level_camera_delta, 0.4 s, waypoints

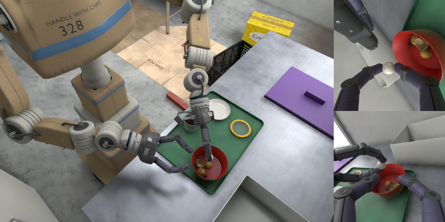R 63 626 265, 94 29 -16, -26 37 -89, 30, tips 0 -24 146, 0 23 147. L 134 634 276, 17 50 -85, 21 82 53, 16, tips 0 15 146, 0 -17 146. Base. Camera 734, 1 82 57, 100 -1 0

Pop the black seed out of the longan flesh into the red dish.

R510508501501502496500t500501500i500501500 L522507487504524450486t500493497i500510497 B500500500
